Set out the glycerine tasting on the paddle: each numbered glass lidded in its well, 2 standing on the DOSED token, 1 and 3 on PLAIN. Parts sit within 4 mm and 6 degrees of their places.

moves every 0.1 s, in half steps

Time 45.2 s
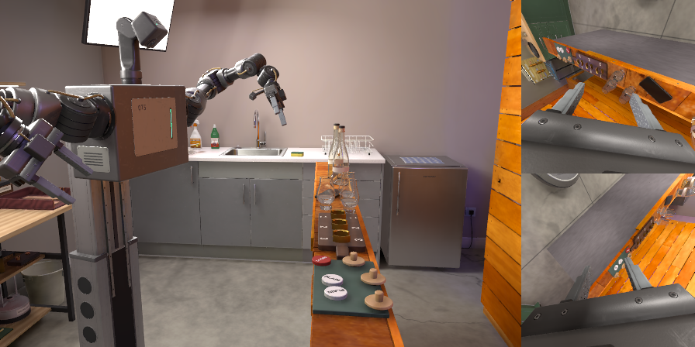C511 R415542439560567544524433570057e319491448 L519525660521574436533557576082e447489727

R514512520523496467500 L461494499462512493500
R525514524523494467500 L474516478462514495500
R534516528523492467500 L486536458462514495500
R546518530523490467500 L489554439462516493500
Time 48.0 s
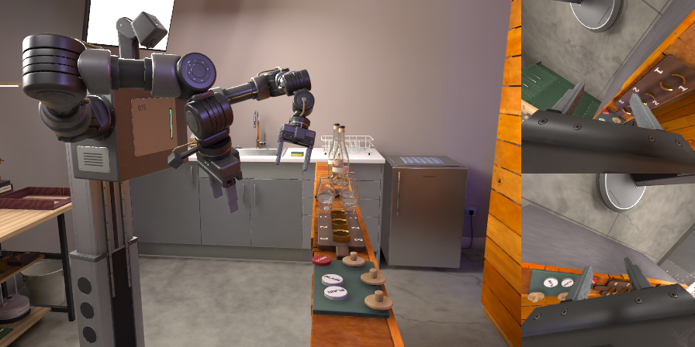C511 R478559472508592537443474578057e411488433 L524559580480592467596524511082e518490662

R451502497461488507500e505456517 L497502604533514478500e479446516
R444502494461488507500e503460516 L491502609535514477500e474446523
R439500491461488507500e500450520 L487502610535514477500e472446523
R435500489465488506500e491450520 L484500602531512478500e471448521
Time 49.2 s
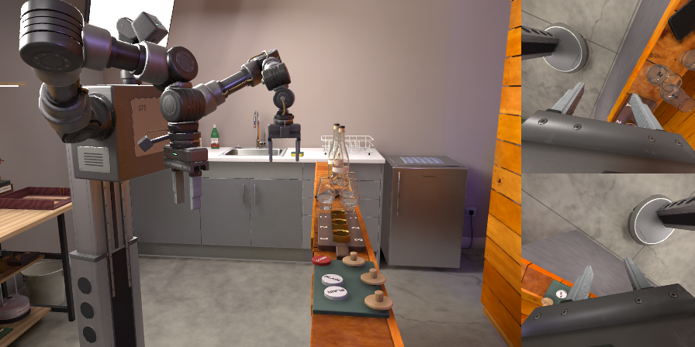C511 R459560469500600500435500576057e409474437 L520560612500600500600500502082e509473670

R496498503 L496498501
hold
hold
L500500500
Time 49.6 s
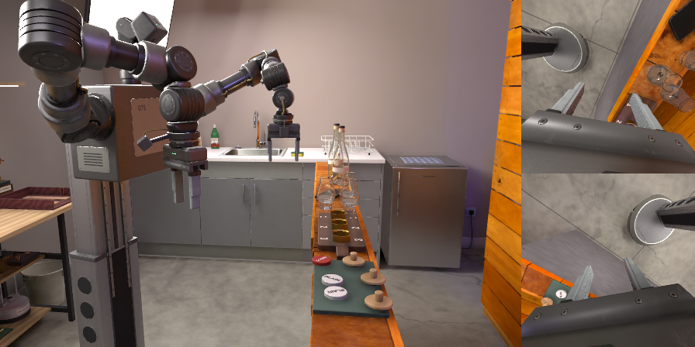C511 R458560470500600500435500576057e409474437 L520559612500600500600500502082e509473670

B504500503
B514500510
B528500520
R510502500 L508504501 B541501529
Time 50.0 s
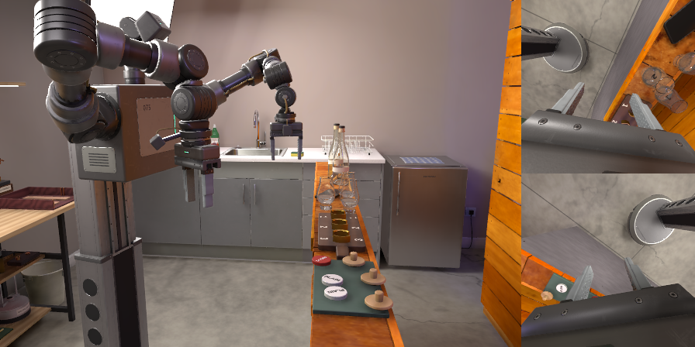C511 R468559470501600500432501573057e418474436 L524558614501600500600499506082e512473671

R516504500500498502500 B551502536
R514504500 B558502540
B561502541
B560502542
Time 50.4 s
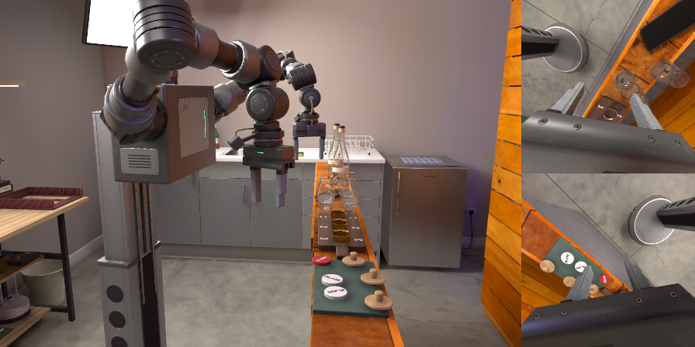C511 R508560472500600500423500564057e458474432 L546560622500600500598501518082e523473677

B557502541
B551502536
B541502529
B529501520
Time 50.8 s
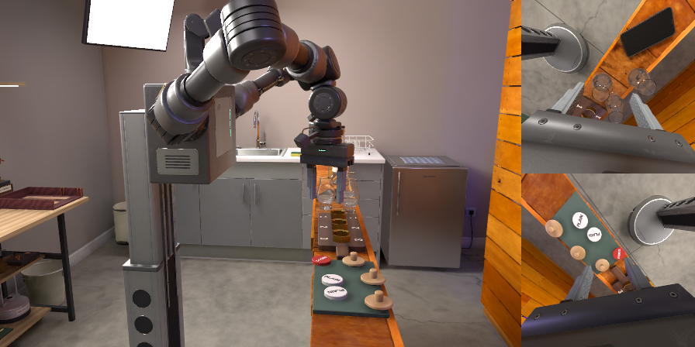C511 R538560478499600500417499556057e496474433 L560560631499600500596501528082e533473684

B515501509
L488494497
hold
R490496497
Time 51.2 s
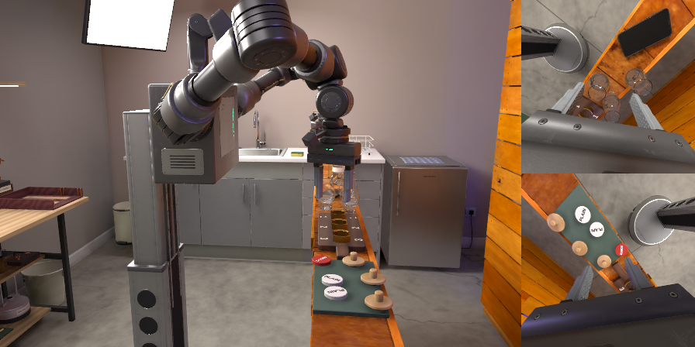C511 R539559478500600500416500555057e501474434 L560559631500600500596500529082e535473684

hold
L510504503
hold
hold
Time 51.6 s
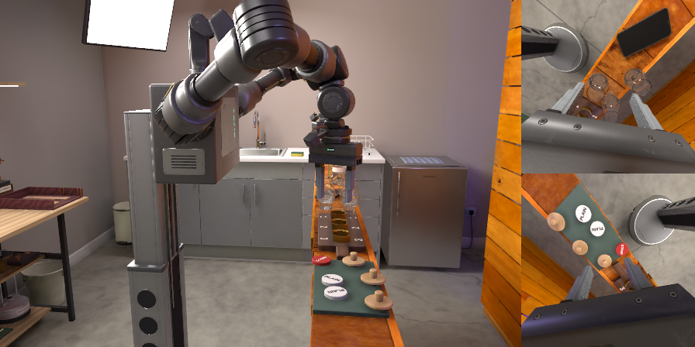C511 R541560478500600500416500555057e501474434 L562560632500600500596501529082e535473685

hold
hold
hold
R502502500 B500500500
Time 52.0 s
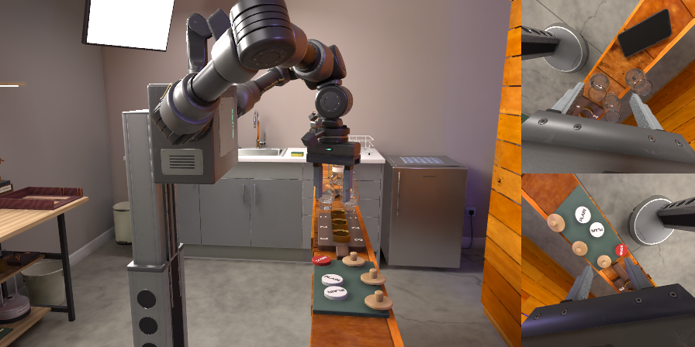C511 R540559478500600500416500555057e501474434 L561559631500600500596500529082e535473685

R503512494500494500500
R500526484500486500500
R493552469500478500500
R492574455500472500500
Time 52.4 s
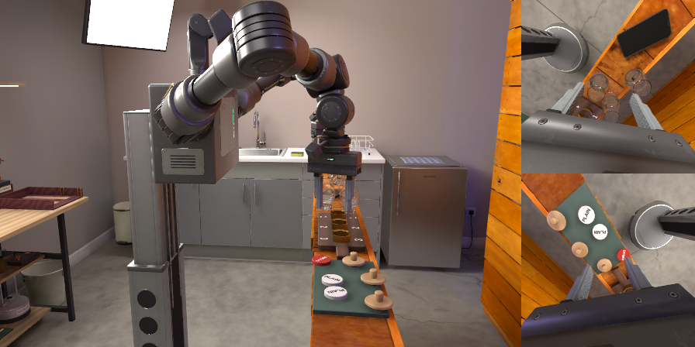C511 R540567474500600500411500545057e501477431 L561559632500600500596500529082e535473685

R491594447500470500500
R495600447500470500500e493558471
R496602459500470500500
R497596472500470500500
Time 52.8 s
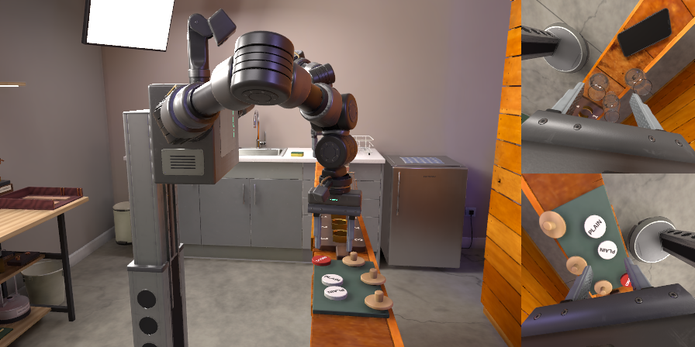C511 R539587464499600500403499526057e500489426 L561559631500600500596500529082e535473685

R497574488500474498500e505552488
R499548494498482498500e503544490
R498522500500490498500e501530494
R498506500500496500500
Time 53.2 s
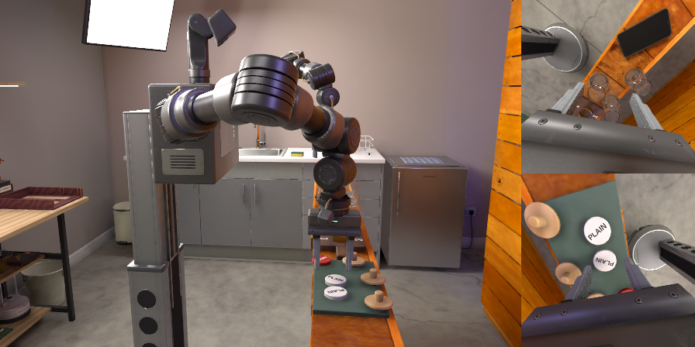C511 R538595463500600500401500514057e501498424 L561559631500600500596500529082e535473685

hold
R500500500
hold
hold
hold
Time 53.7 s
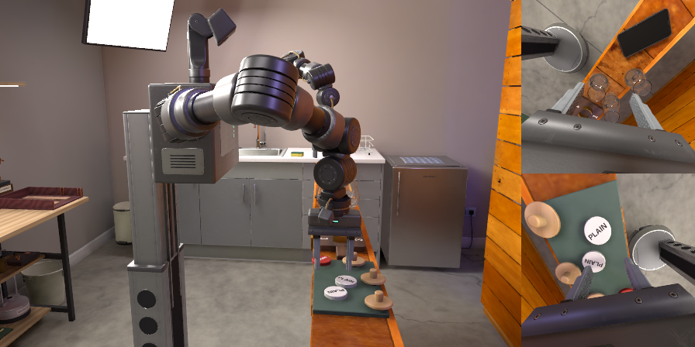C511 R538595463500600500401500514057e501499424 L561559632500600500596500529082e535473685

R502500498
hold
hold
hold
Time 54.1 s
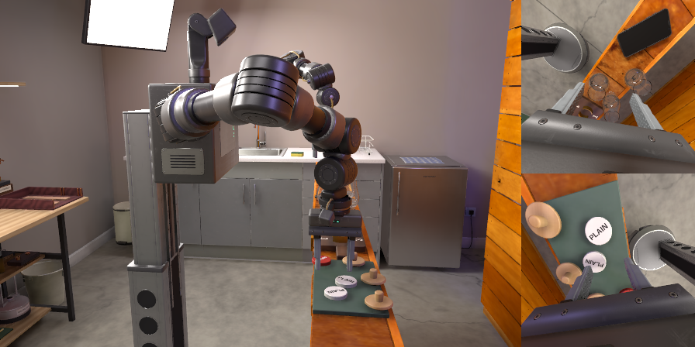C511 R539595463500600500401500514057e501499424 L561559632500600500596500529082e535473685

R504500500500512500500
R510500499500526500500
R516500496500532500500
R521500494500532500500
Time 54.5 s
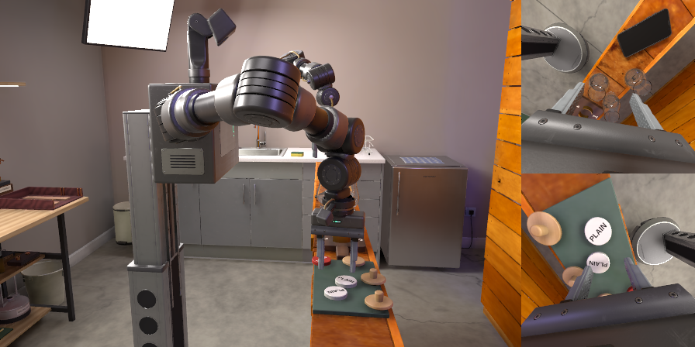C511 R541596463500600500405500530057e502499424 L561559631500600500596500529082e535473685

R525504494500532500500
R524510496500534500500
R518518496500534500500
R510524497500532500500
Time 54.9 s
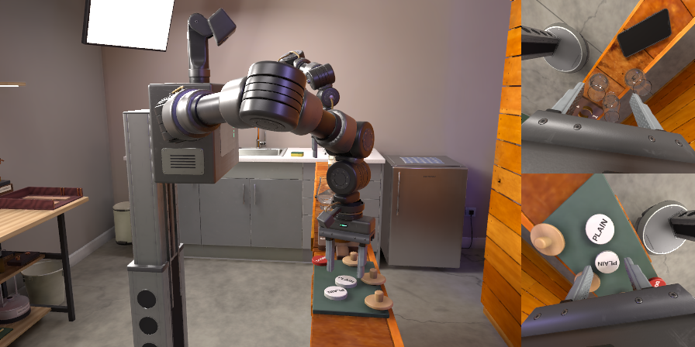C511 R545598462499600500414499552057e504501426 L561559632500600500596500529082e535473685

R504526498500532500500
R500524500500530500500
R500518500500520498500
R500512502
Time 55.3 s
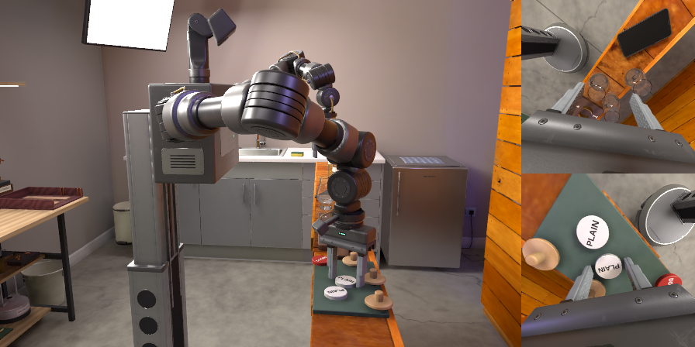C511 R545603461500600500424500565057e505504426 L561559631500600500596500529082e535473685

R500506502
R500504500
hold
R500502500
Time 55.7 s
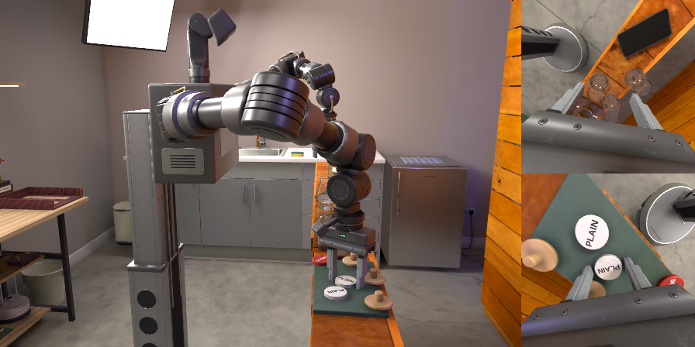C511 R546603462500600500424500565057e505505426 L561559632500600500596500529082e535473685

Re504490504
R500500500500500500460
R500500500500500500460
R500500500500500500460
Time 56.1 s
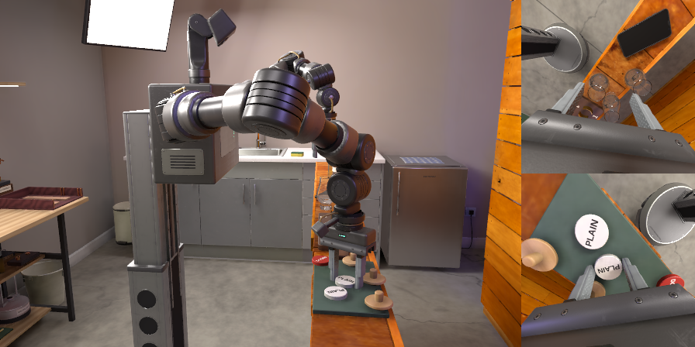C511 R546603462500600500424500565046e506504426 L561559632500600500596500529082e535473685

R498500500500500500460
R498500500500500500490
R498500500500500500490
R500492500500500500490
R500476500
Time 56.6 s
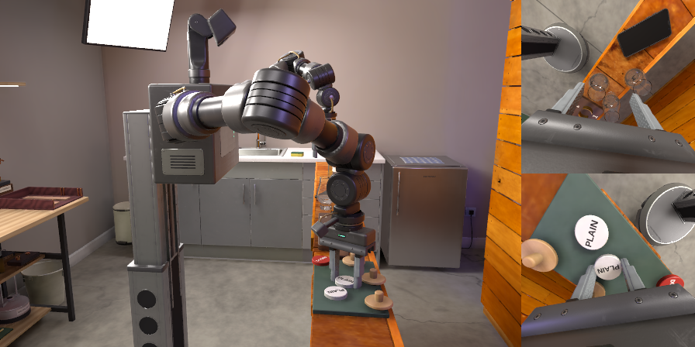C511 R545603462500600500424500565045e506504426 L561559631500600500596500529082e535473685

R502456516
R508440545
R513446578498498502500
R516466604498494502500
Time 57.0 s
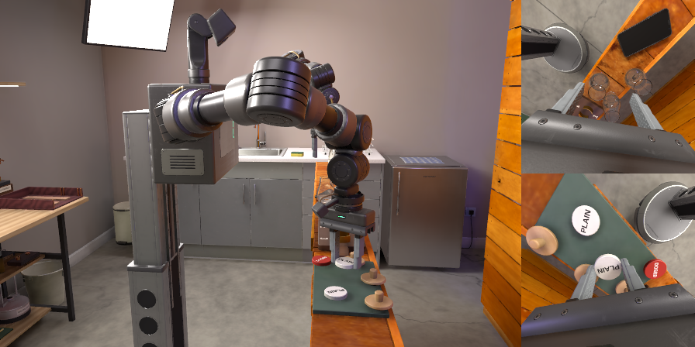C511 R547593469500600500424500565045e509498430 L561559631500600500596500529082e535473684

R517488618500488502500
R519498620502484500500e573492577
R517500618502480500500e570492585
R515498618500480500500e568492591
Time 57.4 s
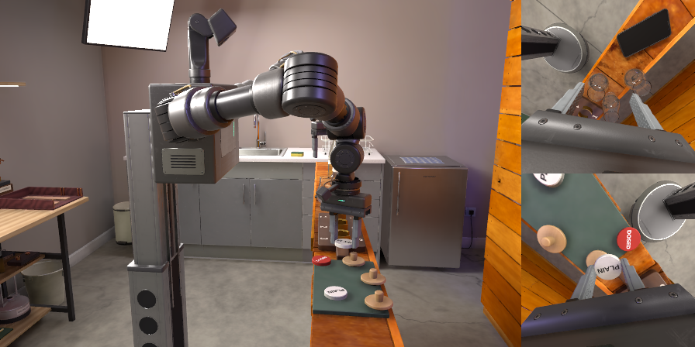C511 R550592493500600500418500557045e524496445 L561559632500600500596500529082e535473685

R515498620500480500500e563498594
R519496620500480498500e557498598
R519498620502480500500e551500601
R519498620502480500500e544500605
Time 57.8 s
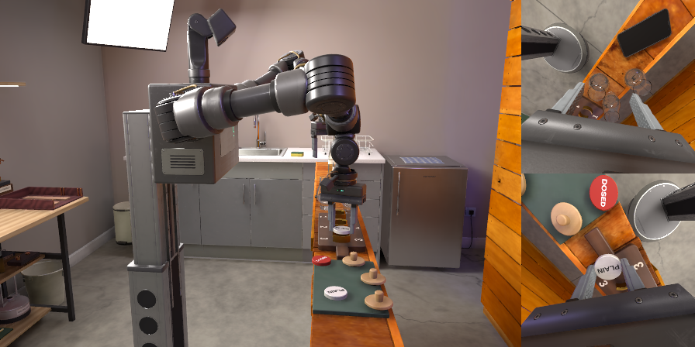C511 R554591517500600500411500545045e536496465 L561559632500600500596500529082e535473684

R517498618500480500500e538500608
R517498618500480498500e532502611
R517498620500480500500e524500611
R517498618500480500500
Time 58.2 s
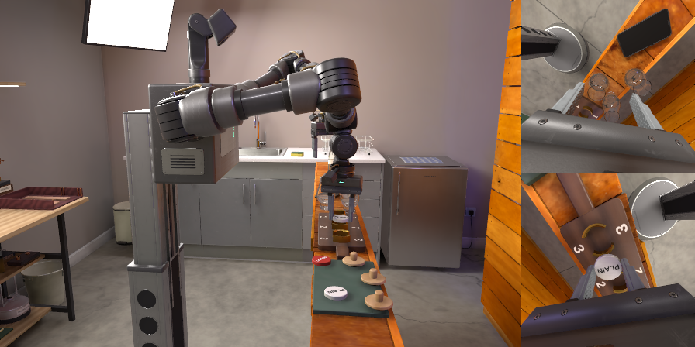C511 R557591540499600500405500532045e542496488 L561559631500600500596500529082e535473684

R517498618500480500500
R517498618502480498500
R517500616502482498500
R517502614500484498500
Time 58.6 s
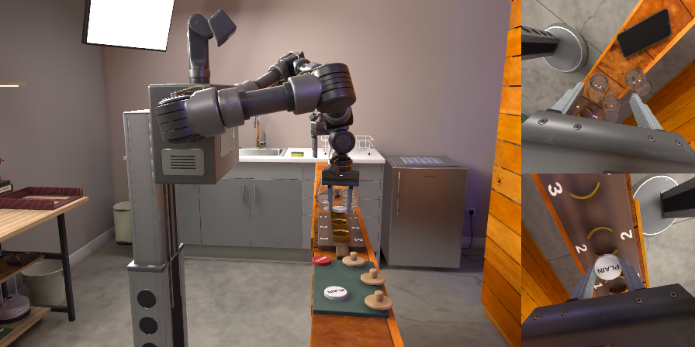C511 R561591564499600500402499519045e543497511 L561559632500600500596500529082e535473684

R513508594500490500500
R508518563e490516565
R505518531e495512532
Re497502514
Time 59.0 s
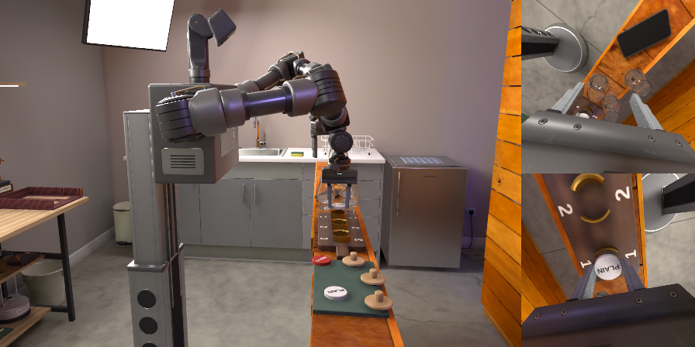C511 R563594579499600500401499514045e541500526 L561559632500600500596500529082e535473685

hold
R500500498
hold
R498502502
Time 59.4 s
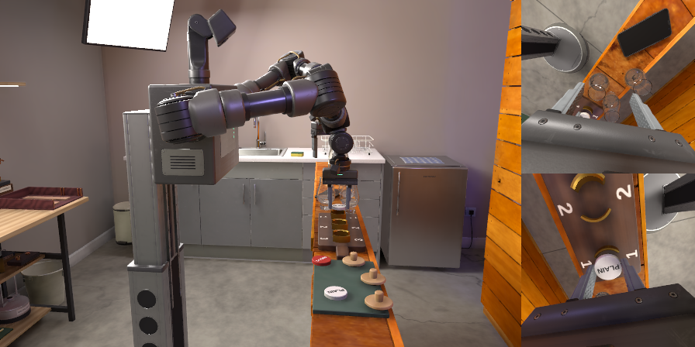C511 R563594578499600500401499515045e541500526 L561559631500600500596500529082e535473685

R498516502
R498530500
R500536498500498498500
R500532498
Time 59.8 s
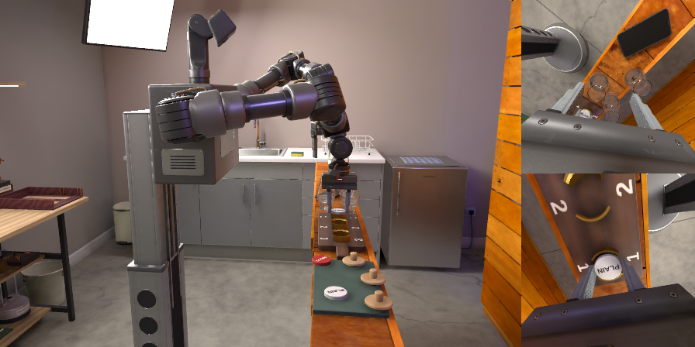C511 R563599579500600500401500514045e541504527 L561559632500600500596500529082e535473685

R500522500
R500510500500500500514
R500502500
hold
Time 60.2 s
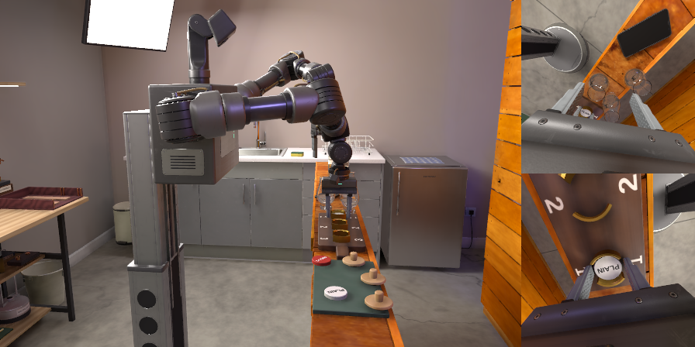C511 R563602579500600500401500514059e542506527 L561559632500600500596500529082e535473685

hold
R500498500
R498484500
R498466496
